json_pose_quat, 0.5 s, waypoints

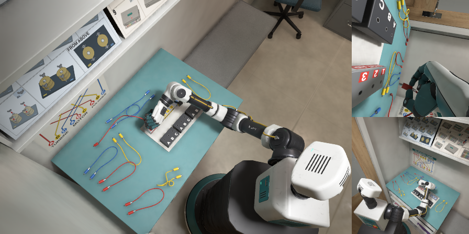R 614 -250 109, 81 30 -51, -31 95 8, 1, tips 18 34 106, 18 57 108, 7 44 66, -10 41 59, -21 40 54. Base. Camera 421 206 1272, 4 -41 -91, -98 -20 5
{"arm": {"position": [0.614, -0.250, 0.109], "rotation": [0.483, -0.118, 0.861, 0.111], "gripper": 0.001, "thumb": [0.018, 0.034, 0.106], "index": [0.018, 0.057, 0.108], "middle": [0.007, 0.044, 0.066], "ring": [-0.010, 0.041, 0.059], "little": [-0.021, 0.040, 0.054]}, "base": [0.000, 0.000, 0.000]}

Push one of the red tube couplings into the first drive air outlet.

{"arm": {"position": [0.616, -0.255, 0.080], "rotation": [0.507, -0.137, 0.847, 0.080], "gripper": 0.000, "thumb": [0.018, 0.037, 0.105], "index": [0.018, 0.054, 0.106], "ring": [-0.010, 0.042, 0.058], "little": [-0.021, 0.041, 0.053]}}
